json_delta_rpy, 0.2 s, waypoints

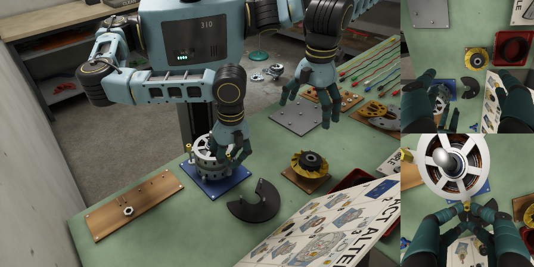R 462 40 121, 0 0 -100, -20 98 0, 6, tips 18 -12 129, 19 11 130, -19 5 129, -19 -5 129. L 423 241 220, 0 0 -100, 87 49 0, 108, tips 19 62 132, 19 -62 131, -19 -62 131, -19 63 131. Base. Camera 917 -51 611, -76 3 -65, 11 99 -9

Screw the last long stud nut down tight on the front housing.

{"right": {"position": {"x": -0.9, "y": 0.2, "z": 1.2}, "rotation": {"roll": -0.1, "pitch": 0.0, "yaw": 1.8}, "grip": 0.10, "thumb": {"thumb_x": 0.1, "thumb_y": -2.6, "thumb_z": 0.0}, "index": {"index_x": 0.0, "index_y": 3.2, "index_z": 0.0}, "middle": {"middle_x": 0.0, "middle_y": 3.0, "middle_z": 0.0}, "ring": {"ring_x": 0.0, "ring_y": -3.2, "ring_z": 0.1}}, "left": {"position": {"x": -0.5, "y": -0.1, "z": 0.2}, "thumb": {"thumb_x": 0.0, "thumb_y": 0.2, "thumb_z": -0.1}, "index": {"index_x": 0.0, "index_y": -0.4, "index_z": -0.1}, "middle": {"middle_x": 0.0, "middle_y": -0.5, "middle_z": 0.8}, "ring": {"ring_x": 0.0, "ring_y": 0.4, "ring_z": 0.5}}, "base": {"forward": 0.1, "left": -0.1, "turn_left": 0.0}}
